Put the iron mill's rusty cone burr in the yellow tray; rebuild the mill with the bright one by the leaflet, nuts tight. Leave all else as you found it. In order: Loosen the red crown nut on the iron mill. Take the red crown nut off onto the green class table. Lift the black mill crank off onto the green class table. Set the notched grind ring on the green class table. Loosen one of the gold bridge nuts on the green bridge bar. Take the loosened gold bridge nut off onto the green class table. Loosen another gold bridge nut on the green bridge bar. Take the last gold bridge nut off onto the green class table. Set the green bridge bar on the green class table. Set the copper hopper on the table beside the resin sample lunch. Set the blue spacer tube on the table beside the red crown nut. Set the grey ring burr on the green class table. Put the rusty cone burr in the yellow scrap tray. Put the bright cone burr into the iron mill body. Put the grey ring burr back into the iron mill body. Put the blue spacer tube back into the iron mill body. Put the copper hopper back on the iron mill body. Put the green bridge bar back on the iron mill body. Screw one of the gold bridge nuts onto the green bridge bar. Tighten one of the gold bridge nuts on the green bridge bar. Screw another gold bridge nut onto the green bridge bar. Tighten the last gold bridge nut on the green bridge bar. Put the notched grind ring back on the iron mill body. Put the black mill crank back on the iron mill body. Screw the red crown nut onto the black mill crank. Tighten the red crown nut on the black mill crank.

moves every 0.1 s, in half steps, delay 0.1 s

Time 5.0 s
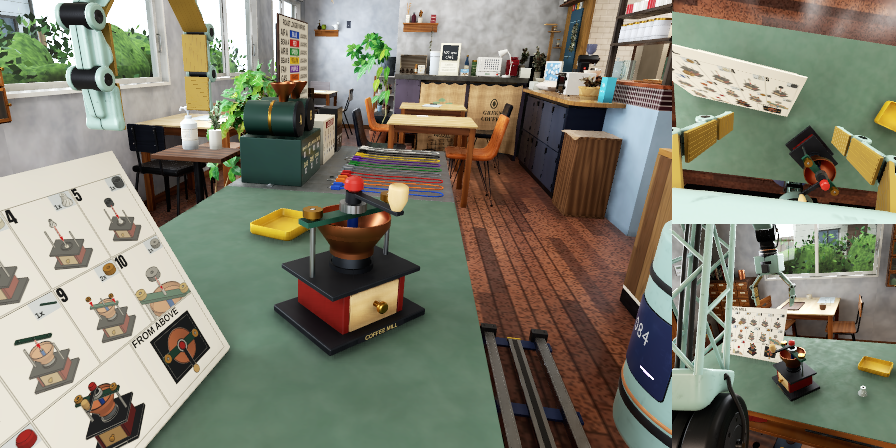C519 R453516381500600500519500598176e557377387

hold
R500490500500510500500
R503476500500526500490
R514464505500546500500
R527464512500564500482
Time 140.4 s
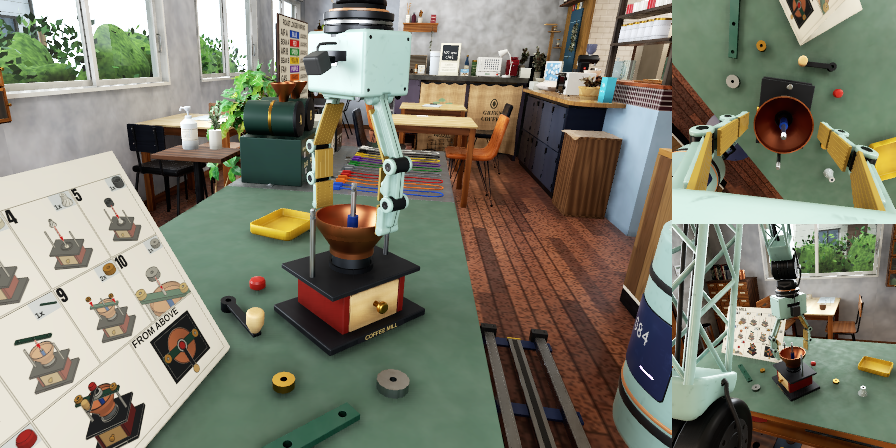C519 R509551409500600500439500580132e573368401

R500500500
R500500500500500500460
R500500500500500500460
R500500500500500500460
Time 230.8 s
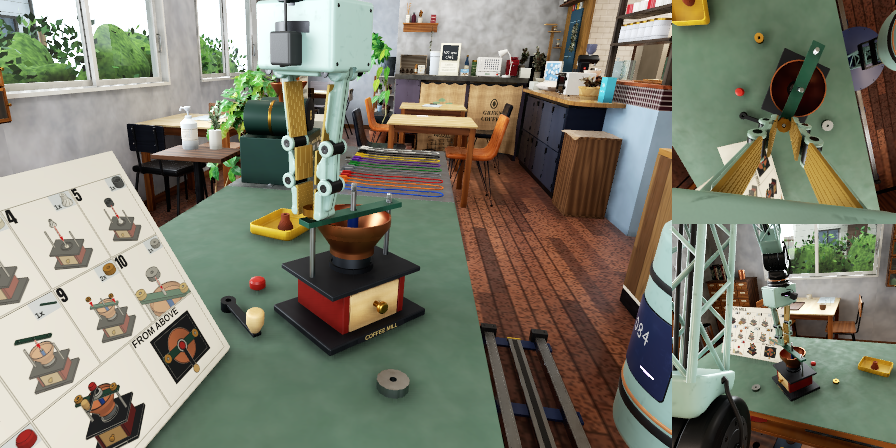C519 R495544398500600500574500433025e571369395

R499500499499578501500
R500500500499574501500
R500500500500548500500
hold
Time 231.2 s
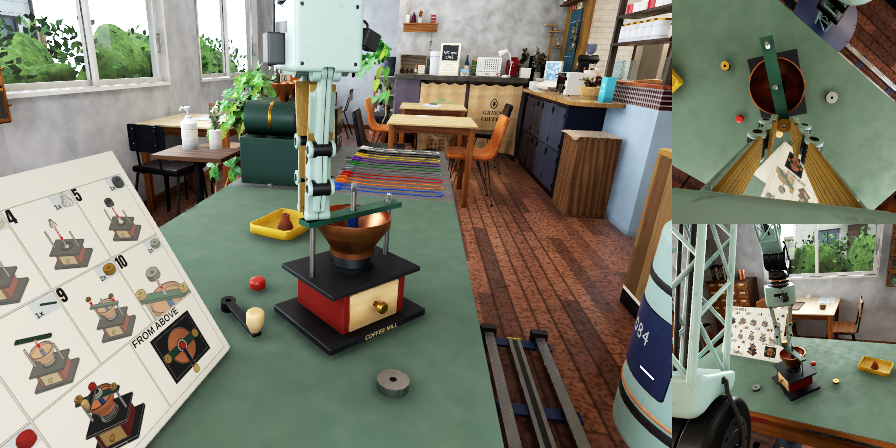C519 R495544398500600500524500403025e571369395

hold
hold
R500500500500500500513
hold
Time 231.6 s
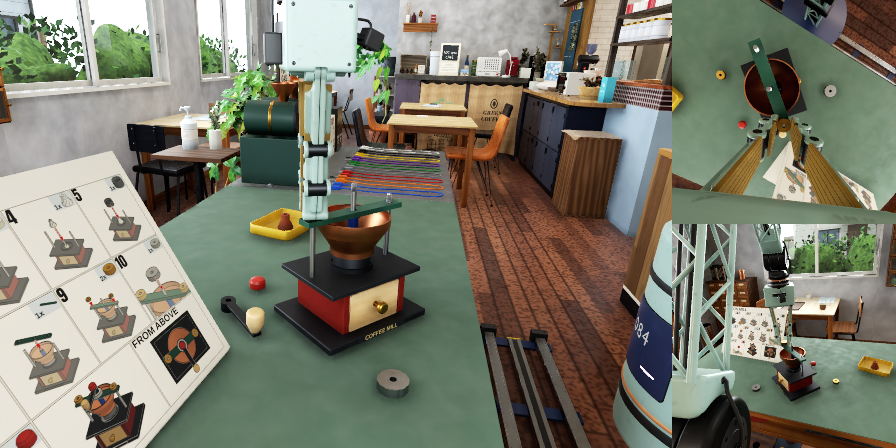C519 R495544398500600500517500401025e571369395

hold
hold
hold
hold
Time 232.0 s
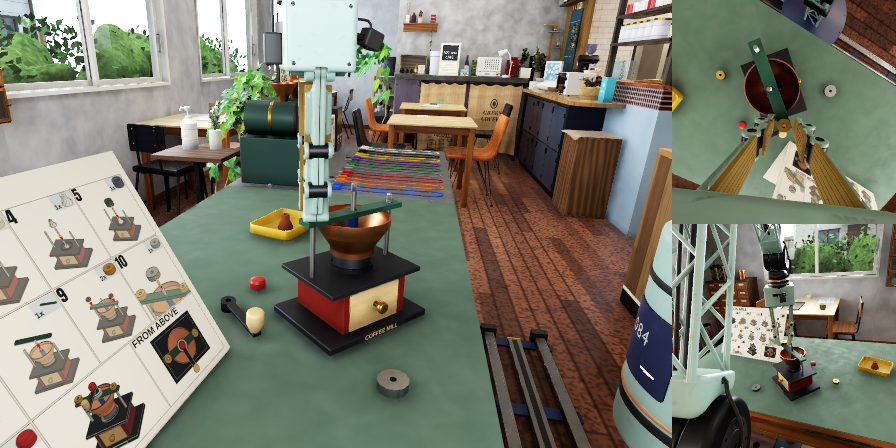C519 R495544398500600500517500401038e571369395

R500500500500482500500
R500500500500448500500
R500500500500424500500
R500500500500418500500
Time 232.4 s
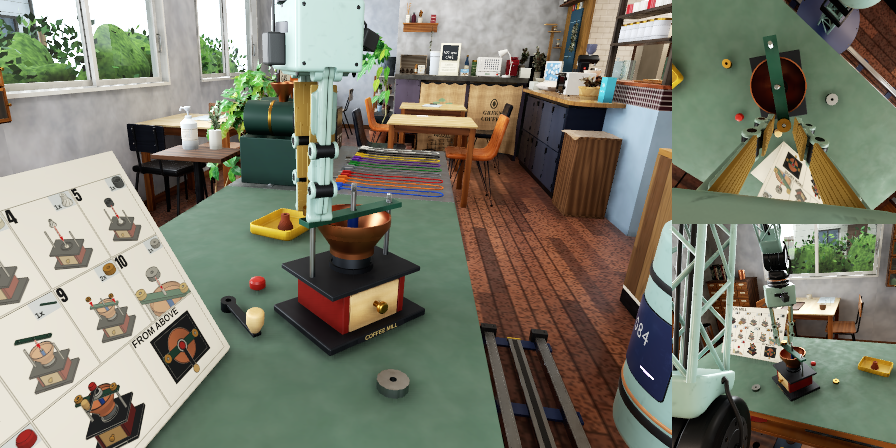C519 R495544398500600500541500409038e571369395

R500500500500418500500
R500500500500418500500
R500500500500418500500
R500500500500418500500
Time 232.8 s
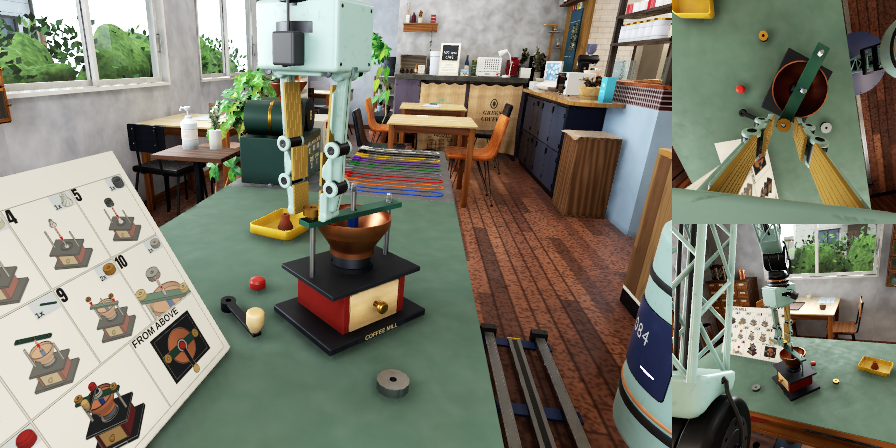C519 R495544398500600500587500450038e571369395

R500500500500418500500
R500500500500418500500
R500500500500418500500
R500500500500418500500
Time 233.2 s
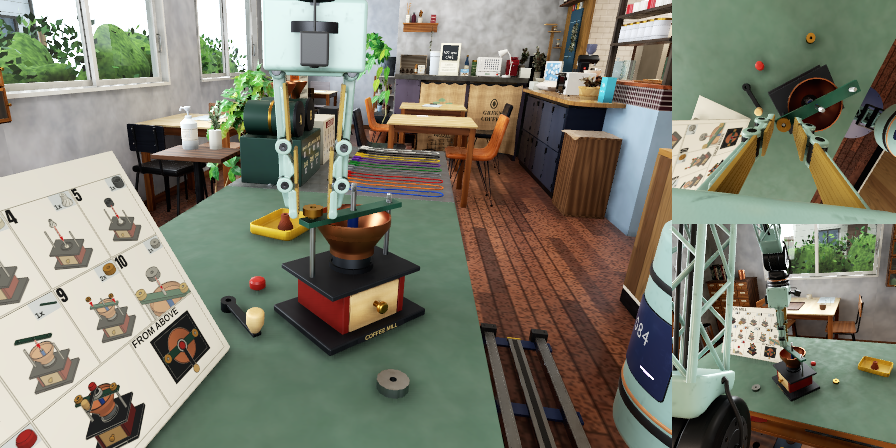C519 R495544398500600500599500511038e571369395

R500500500500418500500
R500500500500418500500
R500500500500418500500
R500500500500418500500
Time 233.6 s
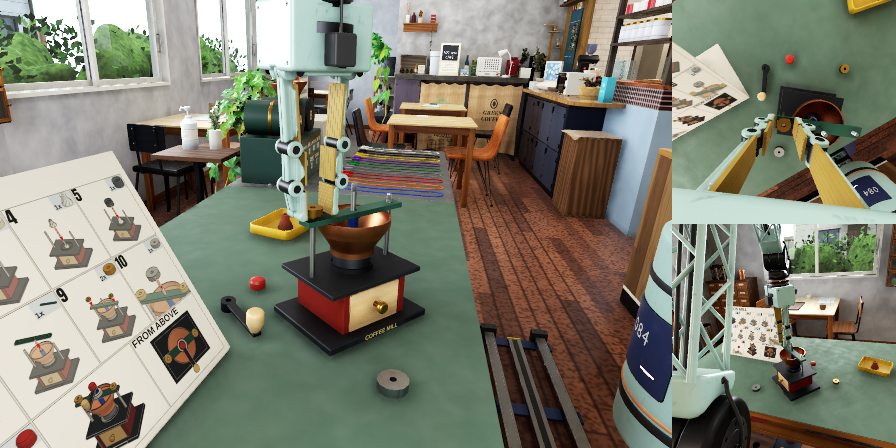C519 R495544398500600500574500567038e571369395

R500500500500418500500
R500500500500418500500
R500500500500420500500
R500500500500418500500
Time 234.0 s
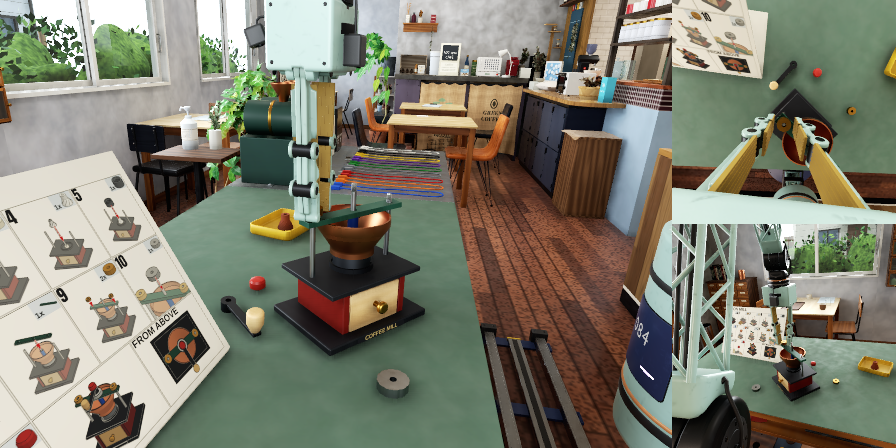C519 R495544398500600500521500598038e571369395

R500500500500418500500
R500500500500418500500
R500500500500418500500
R500500500501418501500
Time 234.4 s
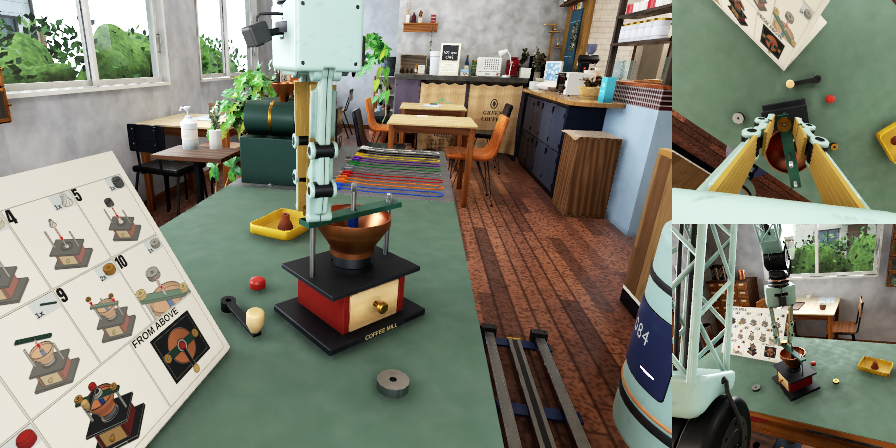C519 R495544398500600499460501592038e571369395

R500500500501418501500
R500500500500418500500
R500500500500418500500
R500500500500418500500
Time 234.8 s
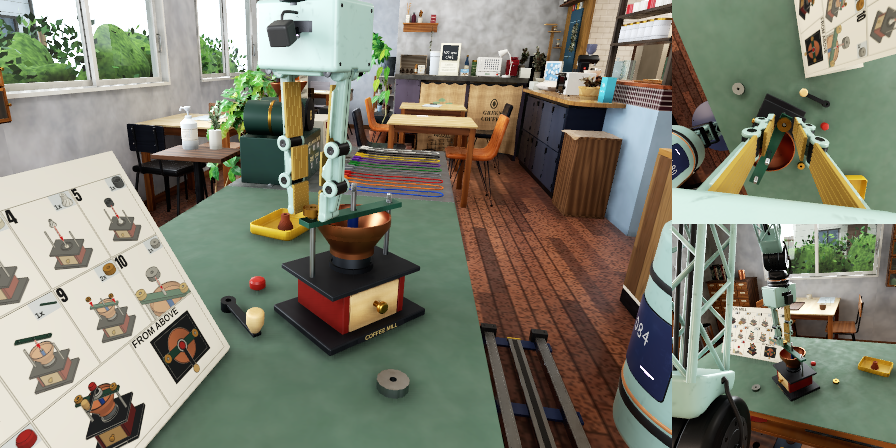C519 R495544398500600500414500551038e571369395

R500500500500420500500
R500500500500420500500
R500500500500418500500
R500500500500418500500
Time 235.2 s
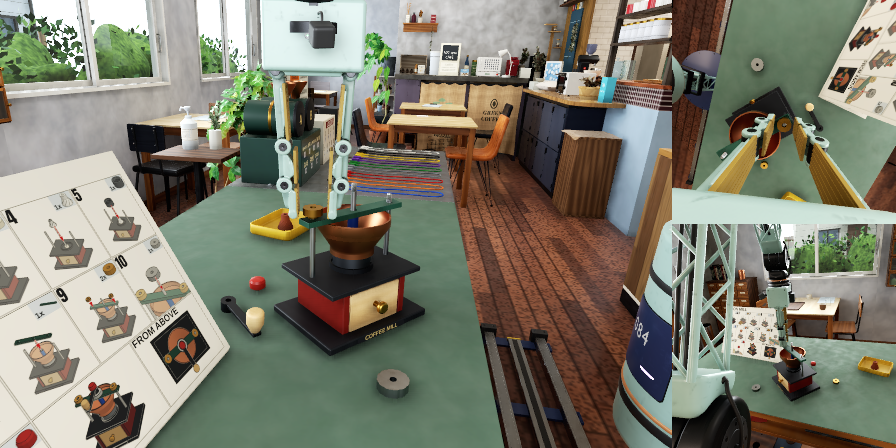C519 R495544398500600500400500491038e571369395

R500500500500418500500
R500500500500418500500
R500500500500418500500
R499500501500432500500
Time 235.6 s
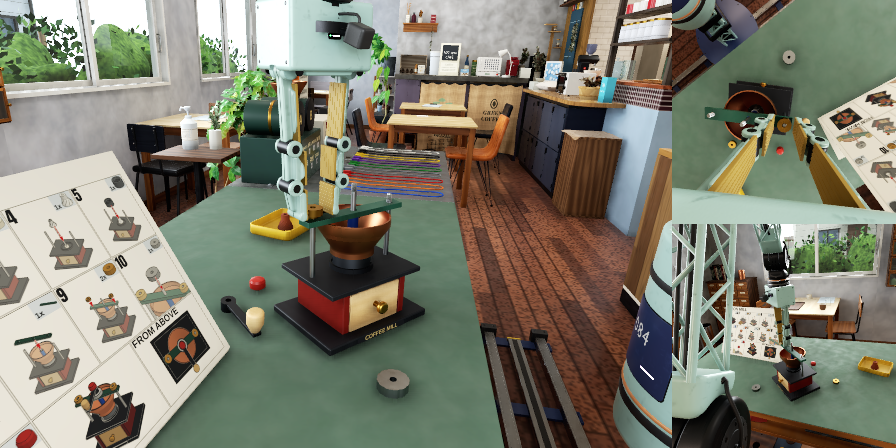C519 R495544398500600500424500435038e571369395

R500500500500464500500
R500500500500490500500
hold
R500500500500502500462
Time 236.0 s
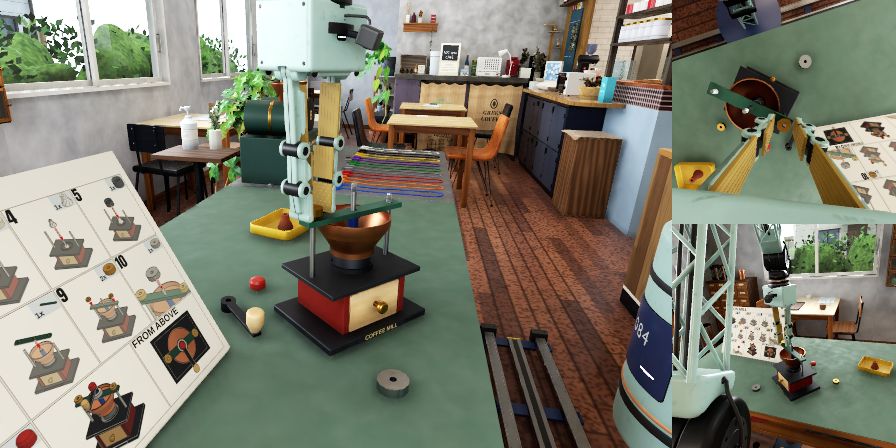C519 R495544398500600500443500418038e570369395

hold
hold
hold
hold
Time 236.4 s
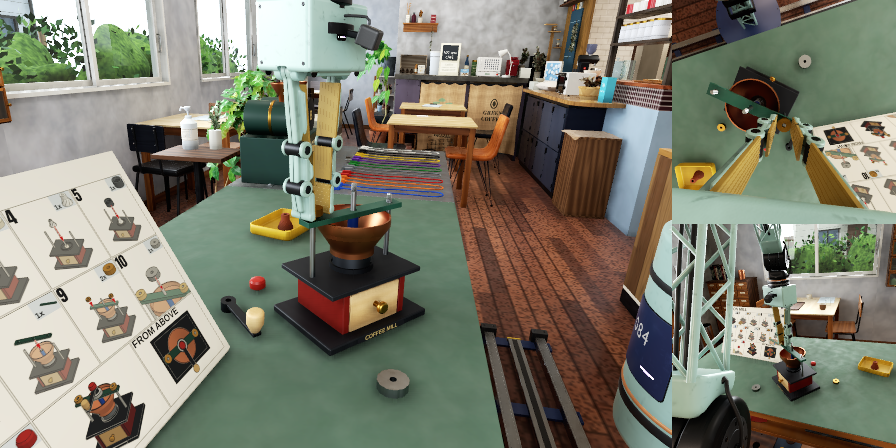C519 R495544398500600500442500419026e570369395

hold
R500500500500512500500
R500500500500544500500
R500500500500572500500
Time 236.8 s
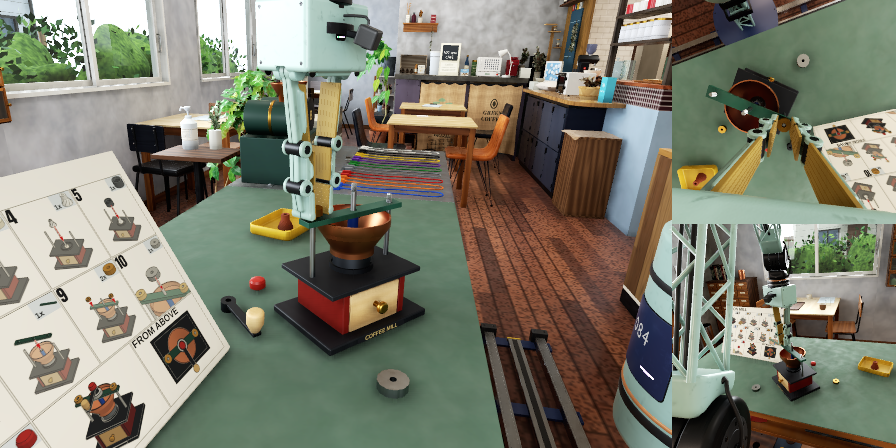C519 R495544398500600500436500423025e570369395

R500500500500582500500
R500500500500582500500
R500500500500582500500
R500500500500582500500
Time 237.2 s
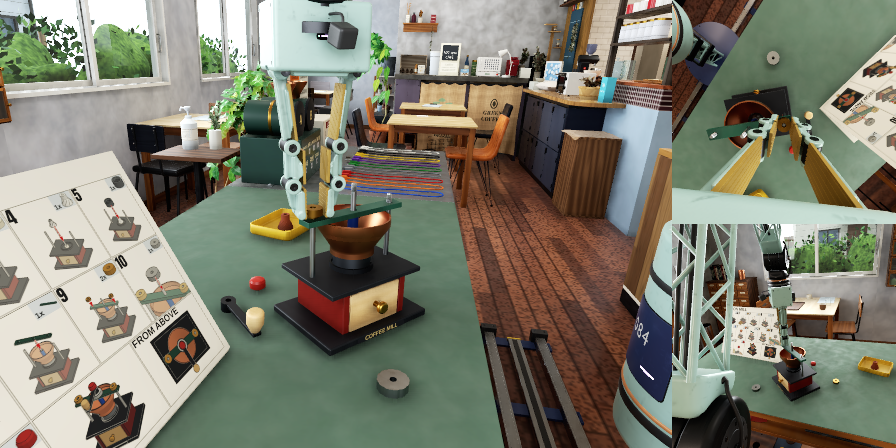C519 R495544398500600500403500474025e570369395

R500500500500582500500
R500500500500582500500
R500500500500582500500
R500500500500582500500
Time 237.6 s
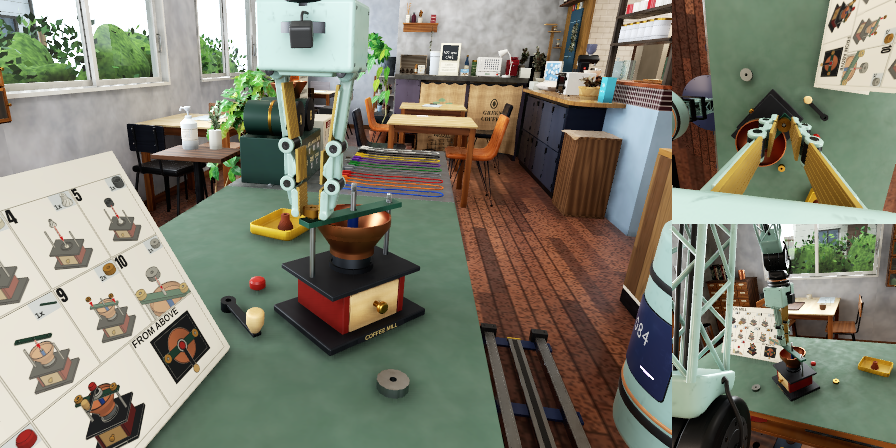C519 R495544398500600500407500536025e570369395

R500500500500582500500
R500500500500582500500
R500500500500582500500
R500500500500582500500
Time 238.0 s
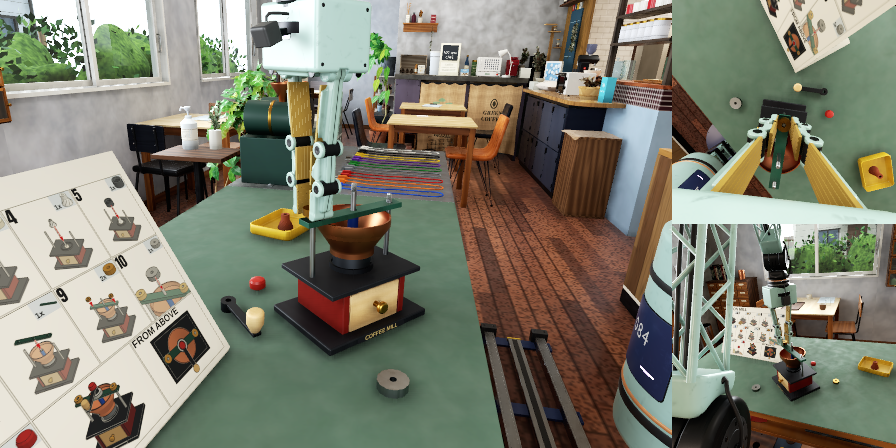C519 R495544398500600500445500584025e571369395

R500500500500582500500
R500500500500582500500
R500500500500582500500
R500500500500582500500
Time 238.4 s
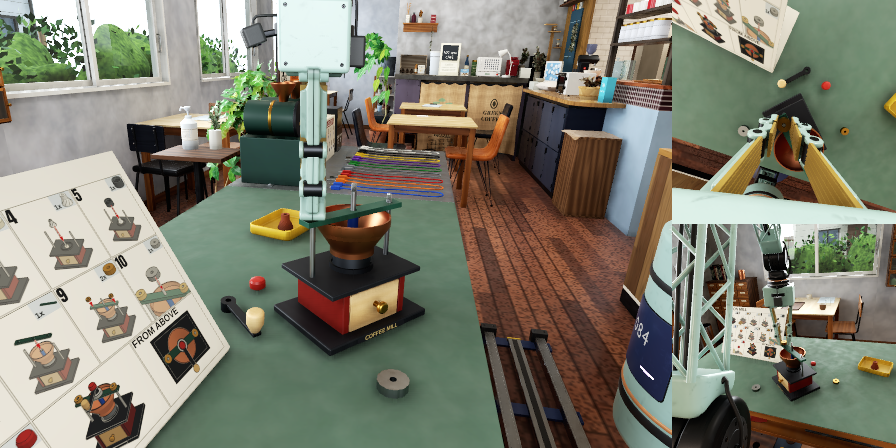C519 R495544398500600500505500600025e571369395

R500500500500582500500
R500500500500582500500
R500500500500582500500
R500500500500582500500
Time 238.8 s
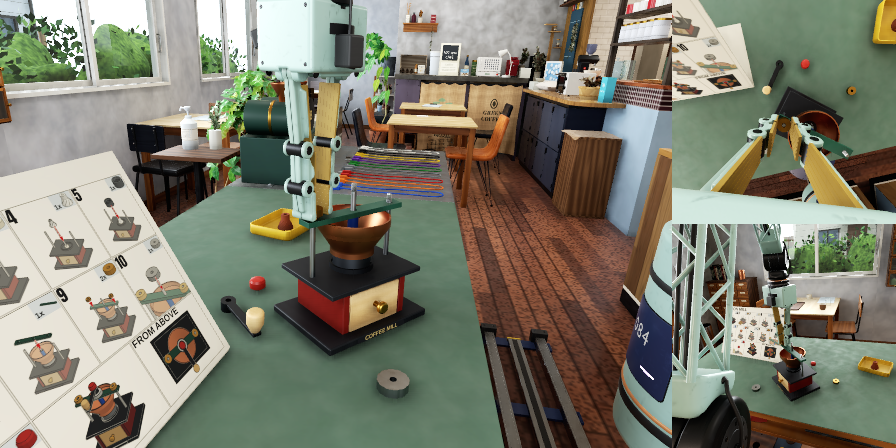C519 R495544398500600500562500578025e570369395

R500500500500582500500
R500500500500582500500
R500500500500580500500
R500500500500582500500
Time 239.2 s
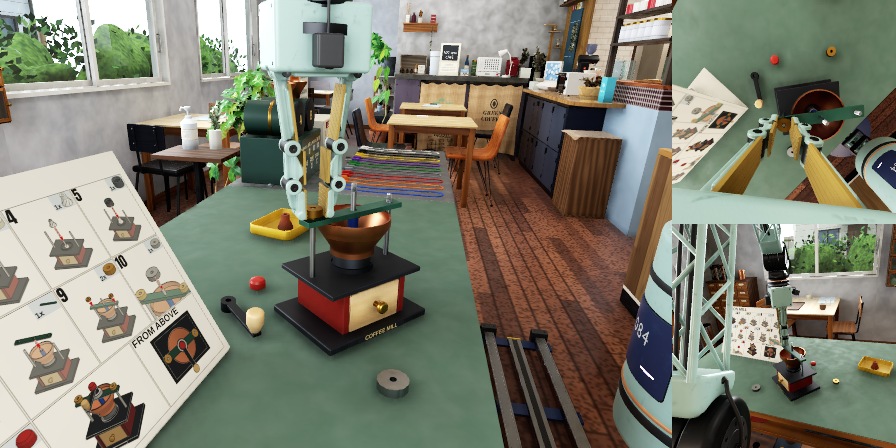C519 R495544398500600500596500527025e570369395

R500500500500582500500
R500500500500582500500
R500500500500582500500
R500500500500582500500
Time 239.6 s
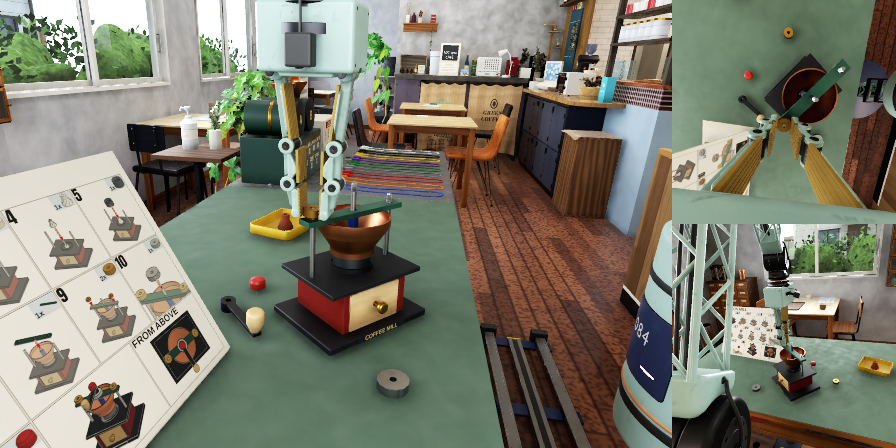C519 R495544398500600500594500466025e570369395

R500500500500582500500
R500500500500582500500
R500500500500582500500
R500500500500582500500
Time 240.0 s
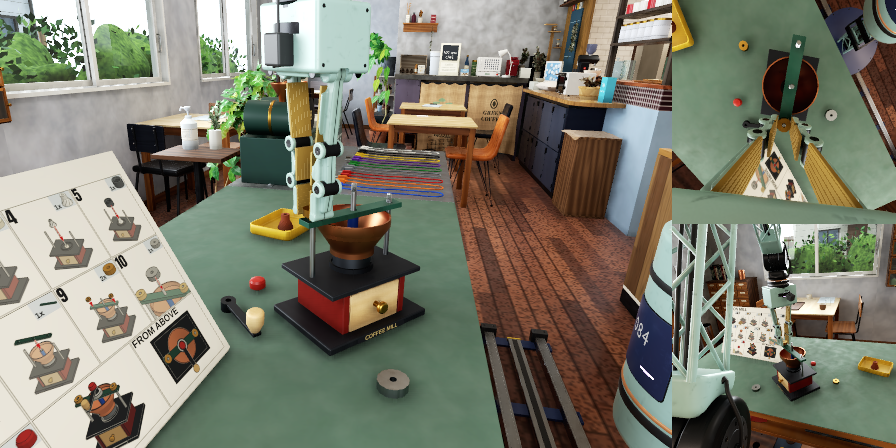C519 R495544398500600500556500417025e570369395

R500498500500574500500
R500498500500544500500
R500498500500514500500
hold
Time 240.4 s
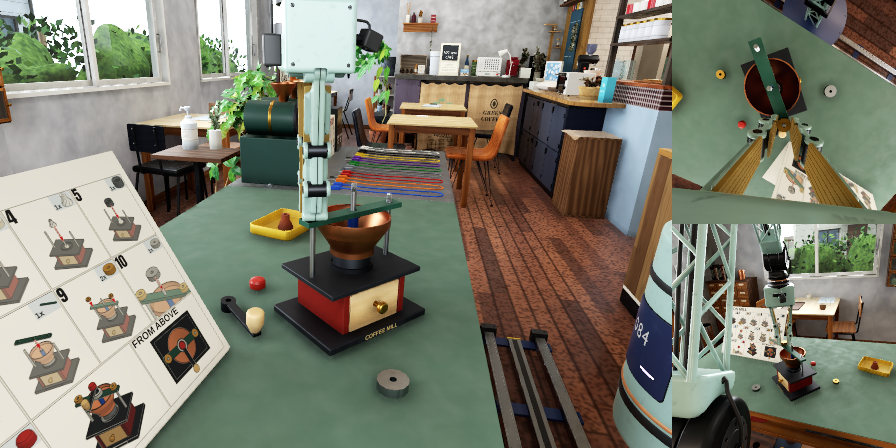C519 R495544398500600500517500401025e570369395

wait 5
R500496500500500500513
hold
hold
hold
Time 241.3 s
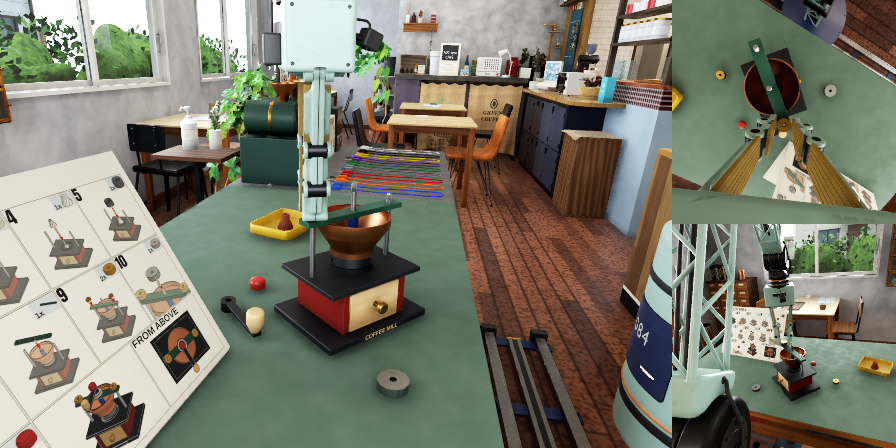C519 R495544398500600500517500401037e570369395

R500502500500492500500
R500502500500462500500
R500500500500432500500
R500500500500420500500
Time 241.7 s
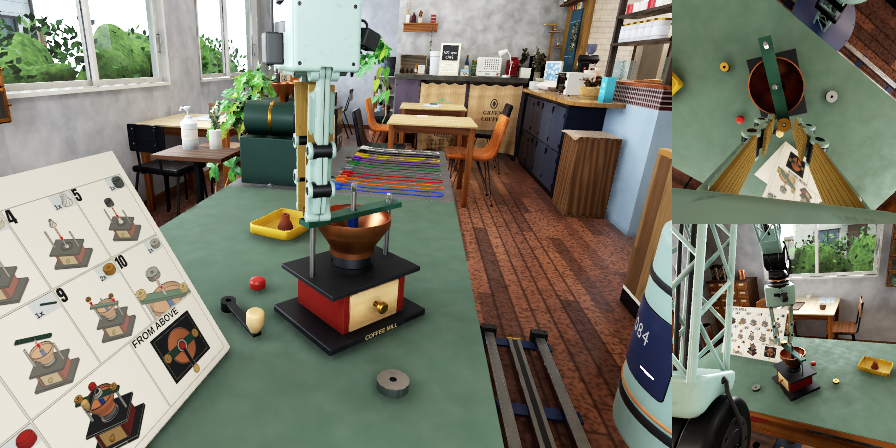C519 R495544398500600500535500407038e571369395

R500500500500418500500
R500500500500418500500
R500500500500418500500
R500500500500418500500
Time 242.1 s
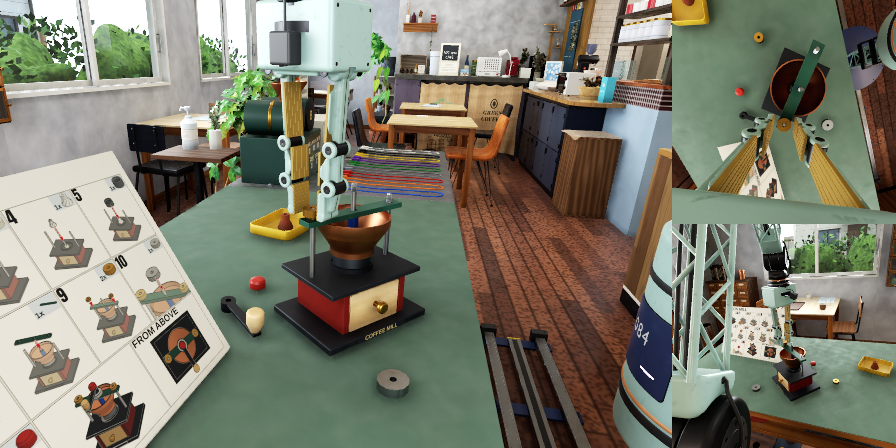C519 R495544398500600500583500445038e571369395

R500500500500418500500
R500500500500418500500
R500500500500418500500
R500500500500418500500
